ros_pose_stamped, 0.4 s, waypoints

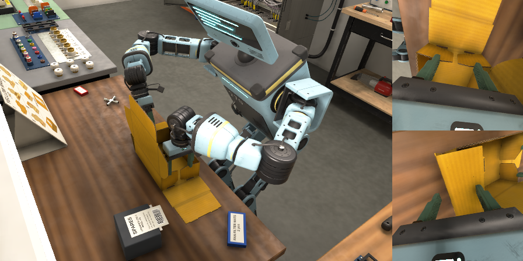R 509 -100 887, 0 51 -86, 0 86 51, 75. L 512 155 884, 2 0 -100, 100 0 2, 73. Base. Camera 904 826 1688, -43 -64 -63, -85 52 5
right_pose: {position: {x: 0.5094, y: -0.1000, z: 0.8872}, orientation: {x: -0.001, y: -0.965, z: -0.263, w: 0.001}}
right_gripper: {position: 0.0751}
left_pose: {position: {x: 0.5119, y: 0.1554, z: 0.8841}, orientation: {x: 0.709, y: 0.706, z: 0.006, w: 0.005}}
left_gripper: {position: 0.0728}
base: {forward: 0.0000, left: 0.0000, turn_left: 0.000}

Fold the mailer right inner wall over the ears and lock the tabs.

right_pose: {position: {x: 0.5103, y: -0.0595, z: 0.8736}, orientation: {x: 0.001, y: -0.974, z: -0.228, w: 0.003}}
right_gripper: {position: 0.0574}
left_pose: {position: {x: 0.5114, y: 0.1567, z: 0.8711}, orientation: {x: 0.707, y: 0.707, z: 0.005, w: -0.004}}
left_gripper: {position: 0.0736}
base: {forward: -0.0006, left: 0.0000, turn_left: 0.000}
